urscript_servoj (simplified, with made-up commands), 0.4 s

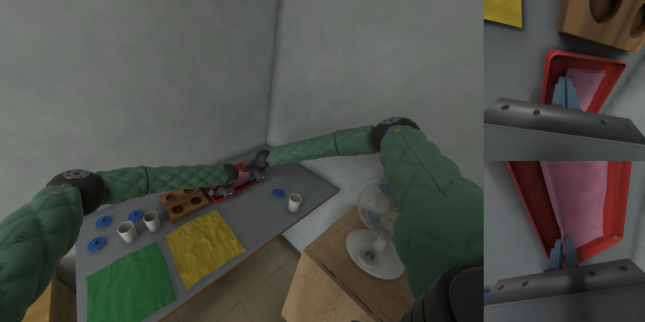R joints 86 52 -117 87 -107 37 -57, 897 -411 22, 41 10 -91, 88 21 42, 7. L joints 80 0 -110 73 58 -70 9, 849 -214 24, 41 10 -91, 88 21 42, 2. Torso joints 854. Base. Camera 149 -41 744, 75 -31 -59, -38 -92 0
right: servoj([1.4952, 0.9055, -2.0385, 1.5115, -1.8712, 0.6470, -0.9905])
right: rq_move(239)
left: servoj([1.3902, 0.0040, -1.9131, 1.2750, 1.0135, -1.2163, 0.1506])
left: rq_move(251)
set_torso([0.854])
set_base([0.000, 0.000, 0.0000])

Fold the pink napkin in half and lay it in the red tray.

right: servoj([1.4945, 0.9059, -2.0378, 1.5101, -1.8670, 0.6459, -0.9944])
right: rq_move(205)
left: servoj([1.3902, 0.0038, -1.9125, 1.2744, 1.0150, -1.2176, 0.1490])
left: rq_move(225)
set_base([0.000, 0.000, -0.0001])
